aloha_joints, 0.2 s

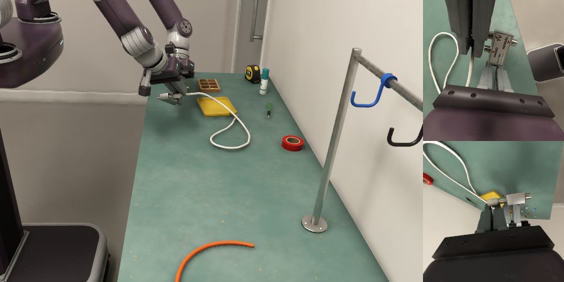R joints -3 1 81 65 93 25 -153, 513 -74 126, 49 44 -75, -85 42 -31, 8. L joints -12 45 36 65 56 44 29, 500 -34 77, -4 -58 -81, -89 40 -24, 11. Torso joints 783. Camera 496 -1139 557, 10 87 -49, 100 -8 6
[-0.205, 0.777, 0.623, 1.136, 0.972, 0.773, 0.506, 0.12, -0.047, 0.018, 1.412, 1.135, 1.628, 0.433, -2.675, 0.09, 0.783]

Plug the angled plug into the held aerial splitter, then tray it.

[-0.205, 0.776, 0.624, 1.137, 0.976, 0.774, 0.505, 0.00, -0.046, 0.019, 1.411, 1.136, 1.626, 0.434, -2.674, 0.23, 0.783]
